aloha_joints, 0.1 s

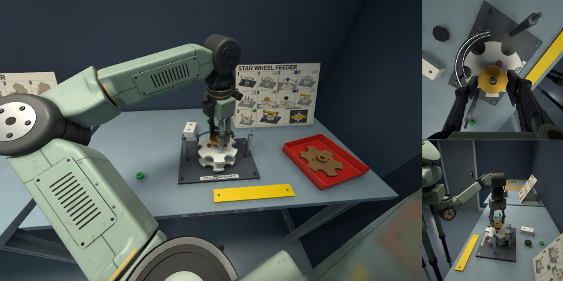R joints -32 115 68 113 58 99 -8, 554 -212 140, 0 0 -100, -99 -16 0, 56. Torso joints 608. Base. Head -25 43. Camera 231 -35 462, 66 -31 -69, -43 -90 0
[-0.554, 2.011, 1.179, 1.967, 1.011, 1.723, -0.137, 0.47, 0.608, 0.000, 0.000, 0.000, -0.440, 0.758]

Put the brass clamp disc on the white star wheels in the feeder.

[-0.554, 2.009, 1.181, 1.970, 1.013, 1.721, -0.138, 0.39, 0.608, 0.000, 0.000, 0.000, -0.440, 0.758]
